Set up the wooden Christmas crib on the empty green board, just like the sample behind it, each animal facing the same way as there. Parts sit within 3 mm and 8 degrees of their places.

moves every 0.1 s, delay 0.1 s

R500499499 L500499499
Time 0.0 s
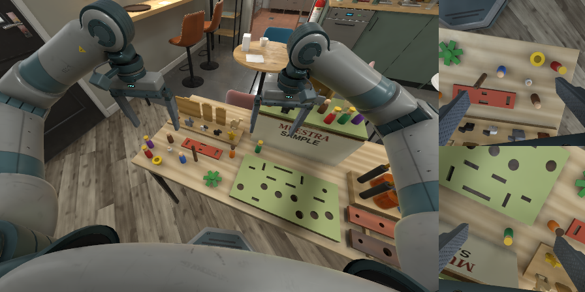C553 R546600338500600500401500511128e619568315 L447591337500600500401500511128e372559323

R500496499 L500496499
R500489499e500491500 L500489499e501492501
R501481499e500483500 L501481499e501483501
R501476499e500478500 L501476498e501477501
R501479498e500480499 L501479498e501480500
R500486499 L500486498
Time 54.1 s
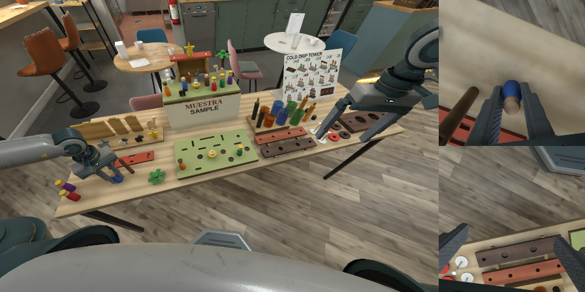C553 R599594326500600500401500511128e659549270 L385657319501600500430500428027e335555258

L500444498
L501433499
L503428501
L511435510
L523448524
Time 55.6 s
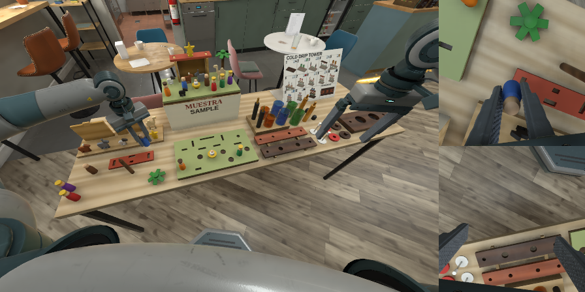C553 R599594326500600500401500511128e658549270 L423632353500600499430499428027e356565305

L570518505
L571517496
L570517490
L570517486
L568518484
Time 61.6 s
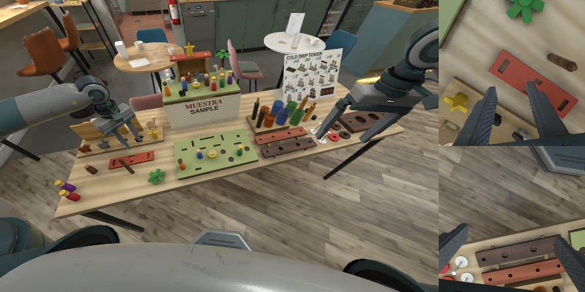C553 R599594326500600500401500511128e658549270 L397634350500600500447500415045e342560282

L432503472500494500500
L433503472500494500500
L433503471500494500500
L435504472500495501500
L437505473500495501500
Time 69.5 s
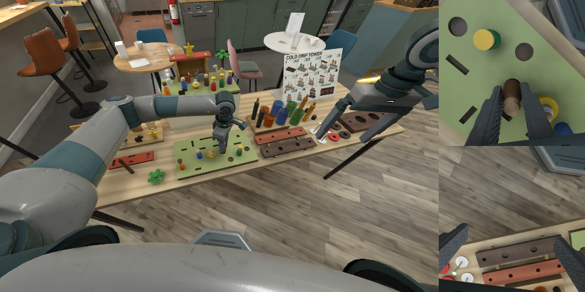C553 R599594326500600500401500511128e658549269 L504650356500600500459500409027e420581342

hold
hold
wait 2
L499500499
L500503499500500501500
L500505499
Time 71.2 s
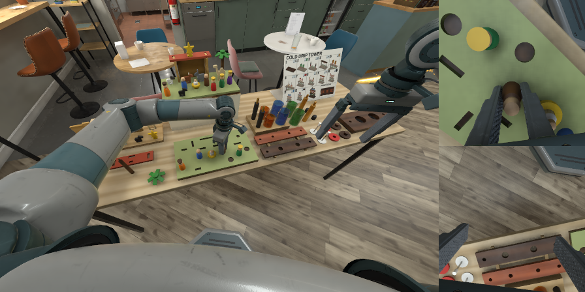C553 R599594326500600500401500511128e658549269 L504655356499600500459500409027e421584341

hold
L499500499500500500515
L499500499500500500512
hold
hold
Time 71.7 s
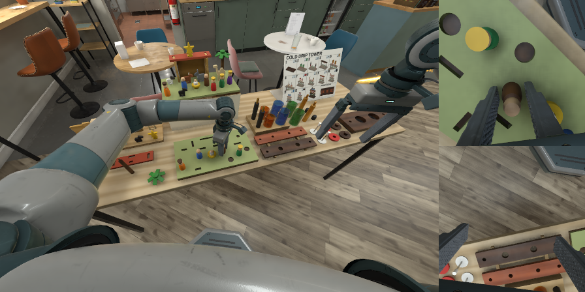C553 R599595326500600500401500511128e658549269 L504655355499600500459500409039e421584341

L499497499
L499486500
L498471500
L494454501
L486443502
L469446506500499500500
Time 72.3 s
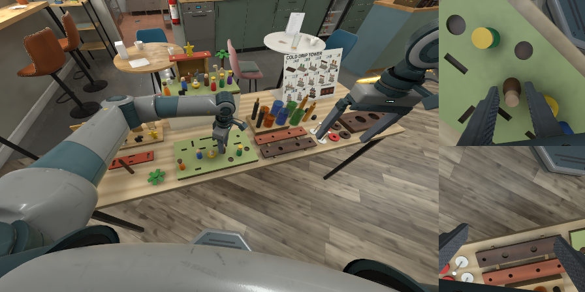C553 R599594326500600500401500511128e658549269 L503646356499600500459500409039e419577342

L452456509500498500506
L437473512
L430486514500498500500
L427495515499498500500
L427499516
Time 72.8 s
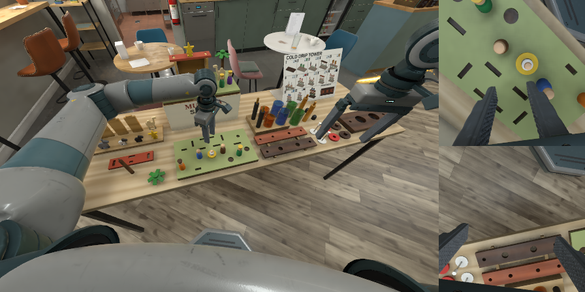C553 R599594326500600500401500511128e658549269 L483632360500600501461501408045e398570337

L426500515500498500500
L426501515500498500500
L425501512500498500500
L425501510500498501500
L425501504500498501500e453491464
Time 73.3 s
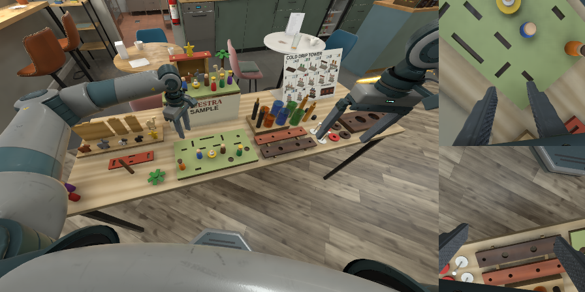C553 R599594326500600500401500511128e658549269 L453632367500600500463500407045e376568325

L425501500500498501500
L425501493500498500500
L425501487500498500500
L427501481500498500500
L429500475500498500500
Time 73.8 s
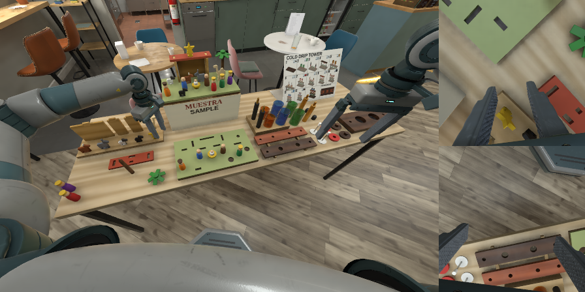C553 R599594326500600500401500511128e658549269 L423633366500600500466500406045e357565307

L432500469500498500500
L434501464500497500500
L436501460
L437501457500498501500
L439500456500498501500
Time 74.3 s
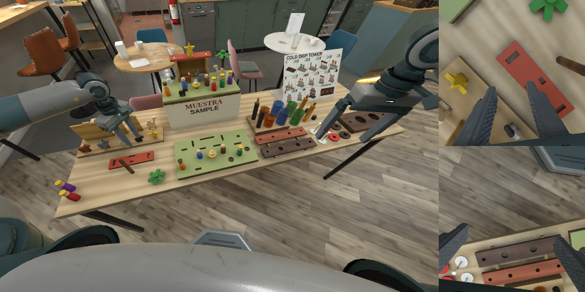C553 R599594326500600500401500511128e658549270 L396634353501600500469500405045e342560282

L440500455500498501500
L440500455500498500500
L440500455500498500500
L439500455500498500500
L440500455500498500500e492482441
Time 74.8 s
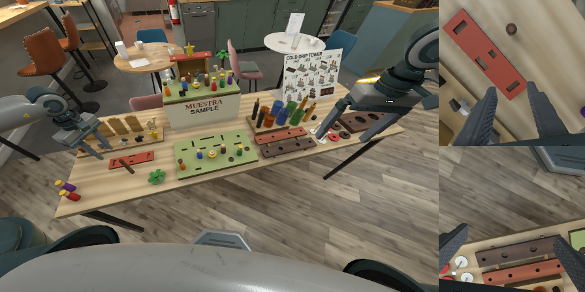C553 R599594326500600500401500511128e659549270 L371635335500600501471501404045e335552256

L439501455500498500500
L440501455500498500500
L442502456500498500500
L446504459499498500500
L455506466499498501500
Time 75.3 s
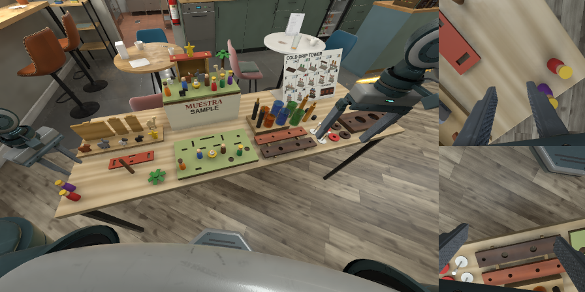C553 R599594326500600500401500511128e659549270 L347635318501600501474501404045e334545234

L467509475
L481507485500499501500
L491504492
hold
hold
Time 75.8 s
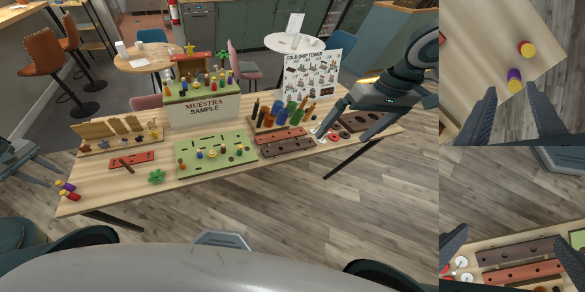C553 R599594326500600500401500511128e659549270 L336638310500600500475500403045e335543229

L500499499
hold
hold
hold
L502499500
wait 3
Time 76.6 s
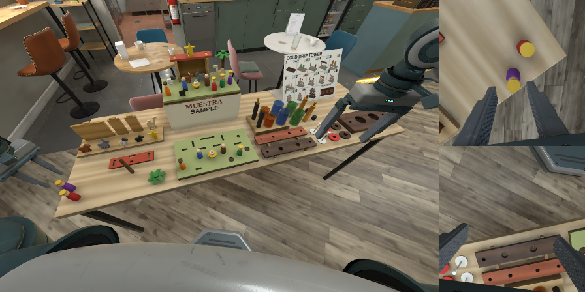C553 R599594326500600500401500511128e659549270 L336638310500600500475500403045e335543229

hold
L501512497
L502526495
L502539495e498509511
L501545496
L500540498
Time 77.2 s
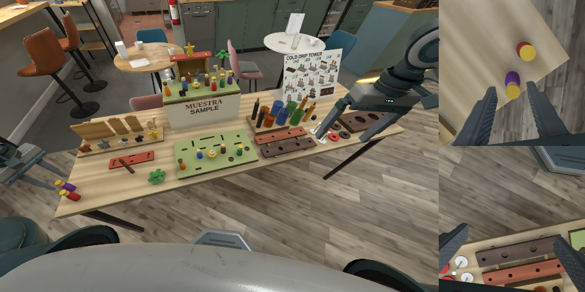C553 R599595326500600500401500511128e658549270 L336647309500600500475500403045e334545232

L500532499
L500519499
hold
hold
hold
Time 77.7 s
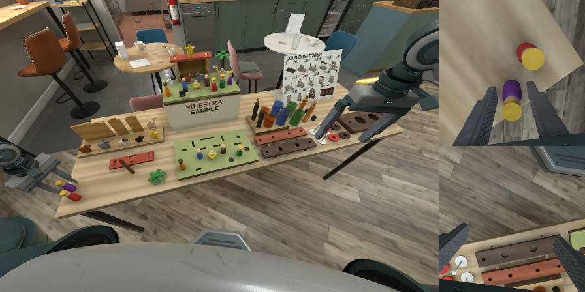C553 R599595326500600500401500511128e659549270 L336658309500600500475500403045e334547236

hold
L501499499500500500460
L501499499500500500460
L501499499500500500460
L500499499500500500490
L504494502500500500490
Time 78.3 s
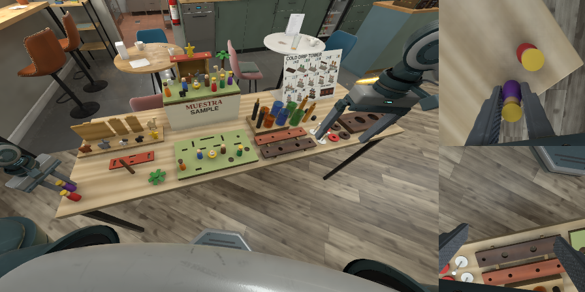C553 R599595326500600500401500511128e659549270 L336659309500600500475500403027e334547236

L511485507500500500490
L524479517
L539478527
L551482536
L557486541
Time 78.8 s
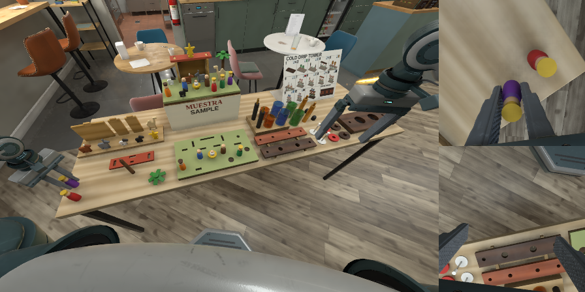C553 R599595327500600500401500511128e659549270 L344653315500600500475500403027e334548241

L559489542
L560490542
L560490542
L560490542
L560489543
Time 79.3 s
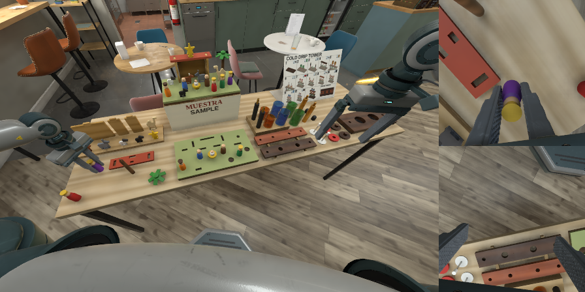C553 R599595326500600500401500511128e659549270 L368649332500600500475500403027e335555261

L560490543
L560490543
L560490543
L561490542
L562489540e532511563
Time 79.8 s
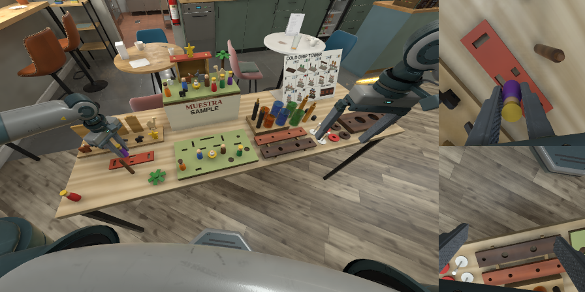C553 R599595326500600500401500511128e659549270 L392645350500600499475499403027e344563285

L563489538e534509560
L564489535e537507558
L567489530e540505556
L569489525
L570489520
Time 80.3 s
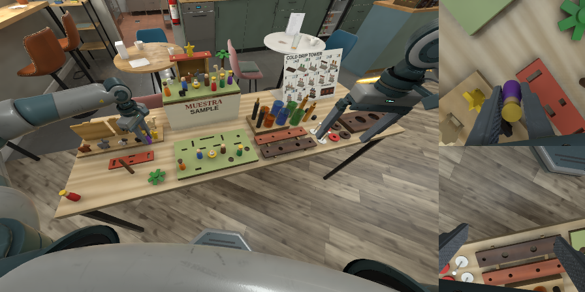C553 R599594326500600500401500511128e658549270 L418641364500600499475499403027e358565308

L571489516501500499500
L572490510
L574490505
L574490500
L574489496
